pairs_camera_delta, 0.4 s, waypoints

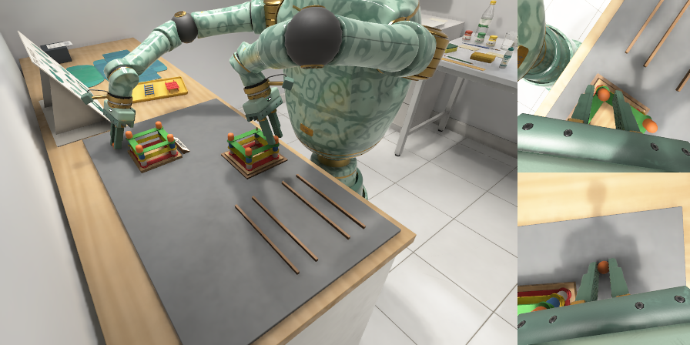R -441 -90 957, -26 88 39, -67 -46 58, 17. L 43 -98 853, 33 84 43, -54 54 -65, 30. Base. Camera 550, -2 -78 -63

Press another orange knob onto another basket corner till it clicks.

R: position x=+0 y=+0 z=+0 grip=-9 | L: position x=+2 y=-15 z=-14 rotation rx=+6.5 ry=-6.8 rz=+8.1 | base forward=+0 left=+0 turn_left=+0.0
